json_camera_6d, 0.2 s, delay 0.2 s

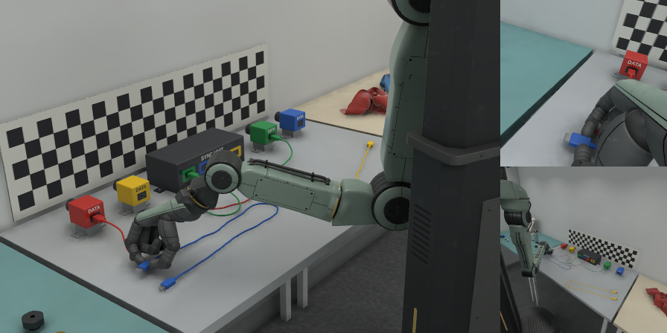R -212 208 1419, -21 98 4, -82 -20 54, 3, tips 23 39 128, 24 70 130, 8 52 87, -14 49 77. Base. Camera 744, -3 -92 -39
{"arm": {"position": [-0.212, 0.208, 1.419], "rotation": [-0.537, -0.084, -0.840, -0.816, -0.201, 0.542], "gripper": 0.003, "thumb": [0.023, 0.039, 0.128], "index": [0.024, 0.070, 0.130], "middle": [0.008, 0.052, 0.087], "ring": [-0.014, 0.049, 0.077]}, "base": [0.000, 0.000, 0.000]}

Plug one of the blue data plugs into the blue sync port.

{"arm": {"position": [-0.173, 0.147, 1.476], "rotation": [-0.731, -0.154, -0.665, -0.610, -0.289, 0.738], "gripper": 0.000, "thumb": [0.023, 0.048, 0.124], "index": [0.026, 0.060, 0.126], "middle": [0.008, 0.052, 0.080], "ring": [-0.014, 0.049, 0.072]}, "base": [0.000, 0.000, 0.000]}
